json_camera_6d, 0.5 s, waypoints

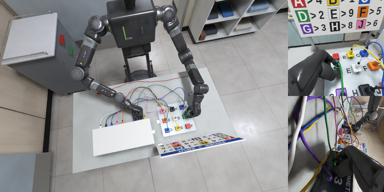R -34 176 960, 19 96 21, 98 -20 3, 0, tips 14 36 123, 17 57 125, 7 45 63, -10 43 56, -22 42 51. L 312 142 947, -47 50 72, -36 -86 36, 1, tips 16 -36 124, 16 -57 126, 7 -45 63, -10 -43 56, -22 -41 51. Base. Camera 1003, -5 -36 -93
{"right": {"position": [-0.034, 0.176, 0.960], "rotation": [-0.069, -0.196, 0.978, 0.980, -0.196, 0.030], "gripper": 0.000, "thumb": [0.014, 0.036, 0.123], "index": [0.017, 0.057, 0.125], "middle": [0.007, 0.045, 0.063], "ring": [-0.010, 0.043, 0.056], "little": [-0.022, 0.042, 0.051]}, "left": {"position": [0.312, 0.142, 0.947], "rotation": [-0.805, 0.093, -0.586, -0.363, -0.858, 0.363], "gripper": 0.001, "thumb": [0.016, -0.036, 0.124], "index": [0.016, -0.057, 0.126], "middle": [0.007, -0.045, 0.063], "ring": [-0.010, -0.043, 0.056], "little": [-0.022, -0.041, 0.051]}, "base": [0.000, 0.000, 0.000]}

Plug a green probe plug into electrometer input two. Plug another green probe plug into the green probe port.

{"right": {"position": [-0.035, 0.190, 0.950], "rotation": [-0.067, -0.191, 0.979, 0.981, -0.192, 0.030], "gripper": 0.000, "thumb": [0.020, 0.073, 0.103], "index": [0.024, 0.021, 0.103], "middle": [0.006, 0.045, 0.063], "ring": [-0.010, 0.043, 0.056], "little": [-0.021, 0.042, 0.051]}, "left": {"position": [0.313, 0.145, 0.970], "rotation": [-0.806, 0.098, -0.584, -0.362, -0.862, 0.354], "gripper": 0.000, "thumb": [0.021, -0.074, 0.103], "index": [0.025, -0.018, 0.102], "middle": [0.007, -0.045, 0.062], "ring": [-0.010, -0.043, 0.056], "little": [-0.021, -0.041, 0.051]}, "base": [0.000, 0.000, 0.000]}
